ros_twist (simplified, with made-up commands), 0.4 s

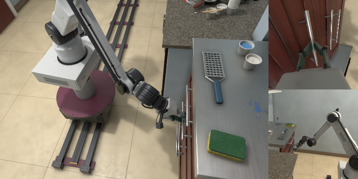R 755 -268 28, 68 8 -73, -73 -9 -68, 6. Base. Camera 699 -721 843, -22 56 -80, 96 28 -7

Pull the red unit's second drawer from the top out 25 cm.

twist: {linear: {x: -0.052, y: -0.007, z: 0.000}, angular: {x: 0.00, y: 0.01, z: 0.00}}
gripper: {position: 0.000}
cmd_vel: {linear: {x: 0.000, y: 0.000}, angular: {z: 0.000}}
